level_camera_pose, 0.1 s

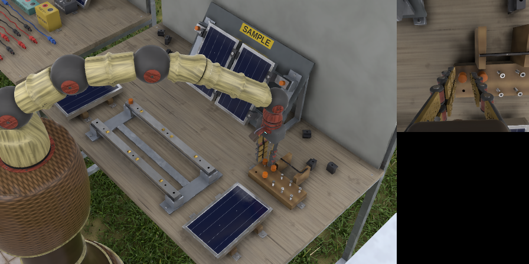R 236 1407 1201, -1 100 1, 67 1 -74, 28. Base. Camera 1475, 0 73 69, 100 0 0
R559852550499600501567501426028 B500500500

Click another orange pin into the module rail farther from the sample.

R559853550499600501567501426028
